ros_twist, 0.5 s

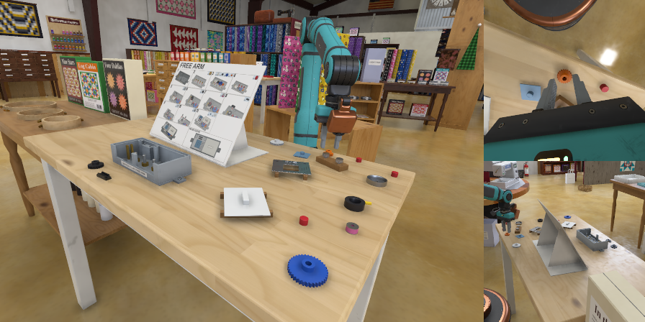R 379 189 36, 0 0 -100, -50 87 0, 32. Base. Camera 1200 398 277, -78 -52 -36, -56 82 4

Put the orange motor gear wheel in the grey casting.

twist: {linear: {x: 0.000, y: 0.000, z: -0.017}, angular: {x: 0.00, y: 0.00, z: 0.00}}
gripper: {position: 0.032}
cmd_vel: {linear: {x: 0.000, y: 0.000}, angular: {z: 0.000}}
